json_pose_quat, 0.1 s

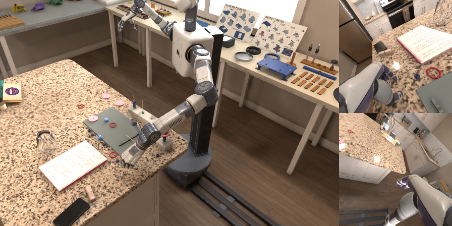R 338 -525 261, 0 0 -100, 100 0 0, 96, tips 15 -12 123, 21 106 124, 4 106 125, -13 107 122, -28 104 102. L 595 593 39, 11 -23 -97, -90 -43 0, 16, tips 15 -25 124, 15 -69 125, 6 -43 74, -10 -40 66, -21 -39 60. Base. Camera 717 1505 1072, -27 -74 -62, -95 32 3
{"right": {"position": [0.338, -0.525, 0.261], "rotation": [0.000, 0.707, 0.707, 0.000], "gripper": 0.096, "thumb": [0.015, -0.012, 0.123], "index": [0.021, 0.106, 0.124], "middle": [0.004, 0.106, 0.125], "ring": [-0.013, 0.107, 0.122], "little": [-0.028, 0.104, 0.102]}, "left": {"position": [0.595, 0.593, 0.039], "rotation": [0.069, 0.838, -0.529, 0.111], "gripper": 0.016, "thumb": [0.015, -0.025, 0.124], "index": [0.015, -0.069, 0.125], "middle": [0.006, -0.043, 0.074], "ring": [-0.010, -0.040, 0.066], "little": [-0.021, -0.039, 0.060]}, "base": [0.000, 0.000, 0.000]}

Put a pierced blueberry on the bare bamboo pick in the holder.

{"left": {"position": [0.596, 0.593, 0.040], "rotation": [0.068, 0.839, -0.529, 0.111]}}
